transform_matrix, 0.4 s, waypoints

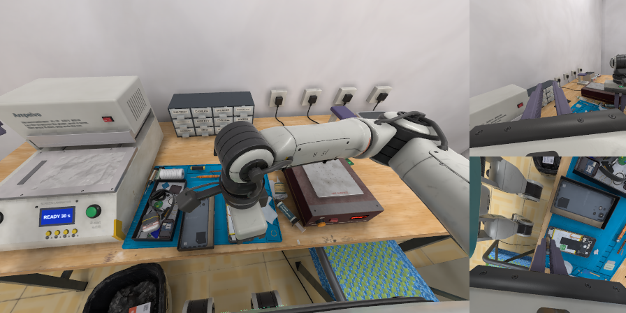R 289 -32 92, -1 -1 -100, 99 14 -1, 9. L 377 345 354, 73 -68 1, -68 -73 0, 24. Base. Head -5 46. Camera 150 -7 488, 70 -6 -72, -9 -100 0
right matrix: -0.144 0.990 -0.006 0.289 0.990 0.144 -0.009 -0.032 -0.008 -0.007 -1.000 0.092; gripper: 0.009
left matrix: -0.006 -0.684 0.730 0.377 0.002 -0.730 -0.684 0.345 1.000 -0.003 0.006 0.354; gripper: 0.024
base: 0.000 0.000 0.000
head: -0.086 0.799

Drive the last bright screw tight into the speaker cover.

right matrix: 0.736 0.677 -0.010 0.288 0.677 -0.736 0.000 -0.032 -0.008 -0.006 -1.000 0.090; gripper: 0.000
left matrix: -0.006 -0.684 0.730 0.377 0.002 -0.730 -0.684 0.345 1.000 -0.002 0.006 0.354
